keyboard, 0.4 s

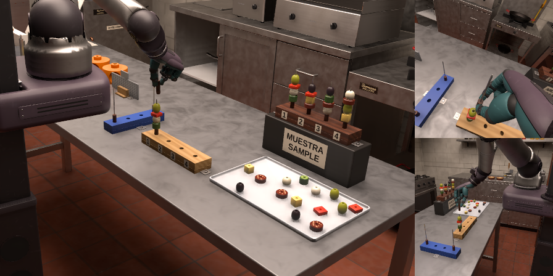R -115 459 1407, -24 93 28, 76 0 66, 1, tips 15 35 124, 16 57 126, 7 45 63, -10 42 56, -22 41 51. Base. Camera 657, 2 41 91, 100 -5 0

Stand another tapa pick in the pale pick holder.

> d21 f77 s24 x1
